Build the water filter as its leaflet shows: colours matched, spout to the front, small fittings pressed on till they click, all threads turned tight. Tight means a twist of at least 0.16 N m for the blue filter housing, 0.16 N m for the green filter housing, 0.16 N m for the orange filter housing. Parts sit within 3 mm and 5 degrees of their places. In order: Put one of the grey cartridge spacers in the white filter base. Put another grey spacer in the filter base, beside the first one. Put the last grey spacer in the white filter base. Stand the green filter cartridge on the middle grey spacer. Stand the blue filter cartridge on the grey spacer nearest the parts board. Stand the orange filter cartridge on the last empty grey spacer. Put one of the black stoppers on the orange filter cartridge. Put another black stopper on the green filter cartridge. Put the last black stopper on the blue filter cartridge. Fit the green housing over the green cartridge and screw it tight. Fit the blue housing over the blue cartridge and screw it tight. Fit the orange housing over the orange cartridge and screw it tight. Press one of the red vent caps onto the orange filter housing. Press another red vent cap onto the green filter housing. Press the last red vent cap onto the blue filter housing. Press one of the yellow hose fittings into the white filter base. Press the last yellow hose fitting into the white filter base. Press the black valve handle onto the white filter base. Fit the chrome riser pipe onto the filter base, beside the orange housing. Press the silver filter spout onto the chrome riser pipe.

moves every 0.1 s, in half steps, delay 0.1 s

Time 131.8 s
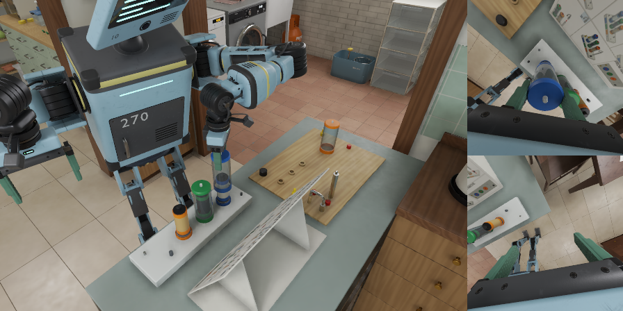C539 R397621371500600500417500444110e326595381 L485658433500600500482500402059e542598487

L498560501e501530494
L500540500
L500526500500508500500
L500512500501544502500
L499504498501584502500
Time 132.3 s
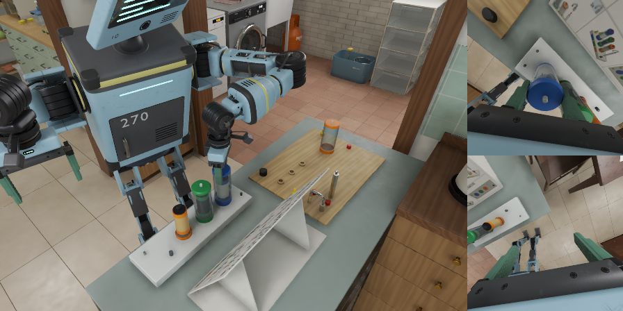C539 R397621371500600500417500444110e326595381 L485671434500600500477500403059e542605485

L499504498500604500500e499502498
L499504498500610500500
L499502498501610502500
L499502498501610502500e503502501
L499502498501610502500
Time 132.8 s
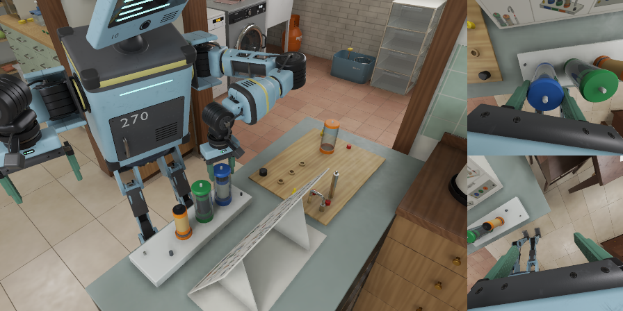C539 R397621371500600500417500444110e326595381 L486671434500600500407500463059e542606485

L499502498499608503500
L499502498499610503500e497500499
L496502498499610503500
L496502498499610503500
L496502498499608503500
